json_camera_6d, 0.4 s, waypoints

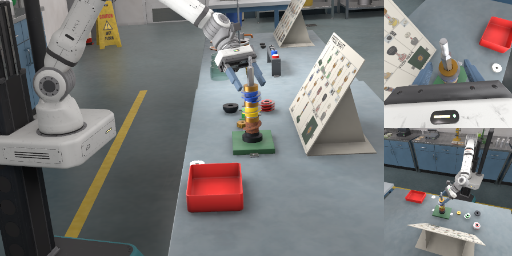R 168 -128 1576, 41 81 -43, -87 21 -44, 70. Camera 1383, -7 -94 -33
{"arm": {"position": [0.168, -0.128, 1.576], "rotation": [0.261, -0.551, -0.793, -0.874, 0.214, -0.436], "gripper": 0.070}}

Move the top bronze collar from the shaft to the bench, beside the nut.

{"arm": {"position": [0.168, -0.128, 1.577], "rotation": [0.256, -0.552, -0.794, -0.876, 0.215, -0.432], "gripper": 0.030}}
